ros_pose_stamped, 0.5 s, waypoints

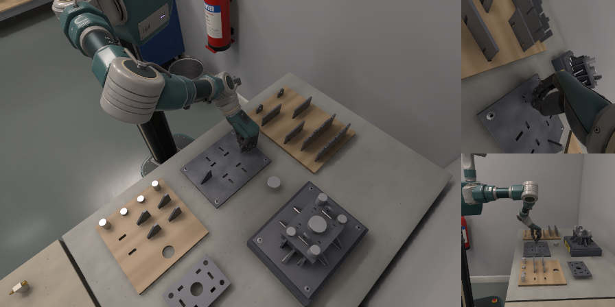R 487 -70 899, 0 -26 -97, 99 13 -4, 1, tips 17 39 124, 24 55 125, 6 53 125, -10 43 56, -22 42 51. Base. Camera 730 -512 1641, -30 44 -84, 85 53 -2
pose: {position: {x: 0.4872, y: -0.0704, z: 0.8995}, orientation: {x: 0.650, y: 0.748, z: -0.100, w: 0.084}}
gripper: {position: 0.0006}
thumb: {thumb_x: 0.0170, thumb_y: 0.0386, thumb_z: 0.1243}
index: {index_x: 0.0240, index_y: 0.0550, index_z: 0.1252}
middle: {middle_x: 0.0063, middle_y: 0.0534, middle_z: 0.1254}
ring: {ring_x: -0.0103, ring_y: 0.0429, ring_z: 0.0559}
little: {little_x: -0.0220, little_y: 0.0420, little_z: 0.0506}
base: {forward: 0.0000, left: 0.0000, turn_left: 0.000}

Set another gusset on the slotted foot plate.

pose: {position: {x: 0.4872, y: -0.0709, z: 0.8998}, orientation: {x: 0.640, y: 0.757, z: -0.106, w: 0.082}}
gripper: {position: 0.0000}
thumb: {thumb_x: 0.0121, thumb_y: 0.0556, thumb_z: 0.1173}
index: {index_x: 0.0220, index_y: 0.0465, index_z: 0.1220}
middle: {middle_x: 0.0057, middle_y: 0.0455, middle_z: 0.1216}
ring: {ring_x: -0.0107, ring_y: 0.0424, ring_z: 0.0557}
little: {little_x: -0.0209, little_y: 0.0401, little_z: 0.0521}
base: {forward: -0.0008, left: -0.0004, turn_left: 0.000}
